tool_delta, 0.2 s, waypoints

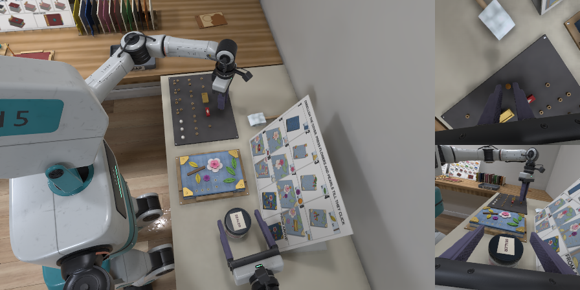R 90 803 201, -26 31 92, 96 0 28, 105. L 49 859 681, 0 100 0, -35 -1 -93, 24. Base. Camera 898, 3 87 49, 100 -3 0

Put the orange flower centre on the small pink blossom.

R500500500500500500500 L501500504501500500500
